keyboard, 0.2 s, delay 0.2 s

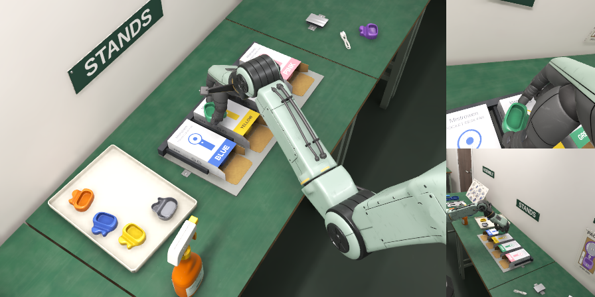R -53 917 806, -26 96 -4, -19 -1 98, 33, tips 20 19 148, 20 89 150, 8 54 76, -14 51 67. Base. Camera 1008, -2 80 60, 100 3 0

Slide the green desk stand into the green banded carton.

> d28 r2 w16 e8 x15
